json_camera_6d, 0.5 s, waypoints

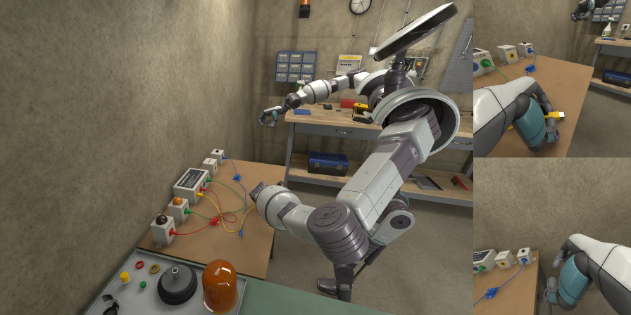R 187 -204 1575, -36 93 -9, -81 -27 52, 12, tips 24 36 133, 26 81 135, 9 54 93. L 167 229 1239, 47 61 64, 50 42 -76, 2, tips 25 -41 133, 27 -72 135, 9 -54 85. Base. Camera 803, -1 -87 -49
{"right": {"position": [0.187, -0.204, 1.575], "rotation": [-0.459, -0.259, -0.850, -0.810, -0.270, 0.521], "gripper": 0.012, "thumb": [0.024, 0.036, 0.133], "index": [0.026, 0.081, 0.135], "middle": [0.009, 0.054, 0.093]}, "left": {"position": [0.167, 0.229, 1.239], "rotation": [0.730, -0.674, 0.108, 0.497, 0.416, -0.762], "gripper": 0.002, "thumb": [0.025, -0.041, 0.133], "index": [0.027, -0.072, 0.135], "middle": [0.009, -0.054, 0.085]}, "base": [0.000, 0.000, 0.000]}

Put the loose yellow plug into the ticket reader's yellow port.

{"right": {"position": [0.186, -0.204, 1.575], "rotation": [-0.458, -0.261, -0.850, -0.811, -0.270, 0.520], "gripper": 0.012, "thumb": [0.025, 0.036, 0.133], "index": [0.026, 0.081, 0.135], "middle": [0.009, 0.054, 0.093]}, "left": {"position": [0.146, 0.182, 1.241], "rotation": [0.606, -0.754, 0.255, 0.694, 0.343, -0.634], "gripper": 0.001, "thumb": [0.026, -0.051, 0.129], "index": [0.029, -0.062, 0.130], "middle": [0.009, -0.055, 0.078]}, "base": [0.000, 0.000, 0.000]}
